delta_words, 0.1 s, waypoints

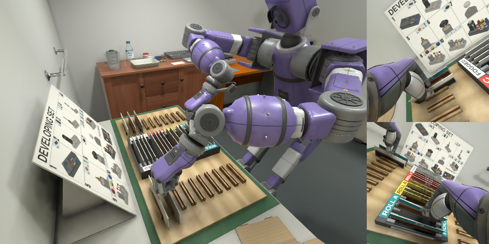R 49 406 629, 2 100 -8, -95 -1 -30, 0, tips 16 38 124, 17 50 125, 7 45 63, -11 43 56. L -41 422 346, 0 100 0, 90 0 44, 2, tips 15 -34 125, 16 -59 125, 7 -43 74, -10 -41 66. Base. Camera 1348, 0 52 85, 100 0 0

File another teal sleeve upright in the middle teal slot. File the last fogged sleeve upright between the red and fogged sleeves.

R right 3 down 12 near 6 tipaway 4 tipleft 2t503514495i501495497m500500501r500500500 L down 5 near 1 tipaway 0 close 1t500499500i500500500m500500499r500499500 B500499500
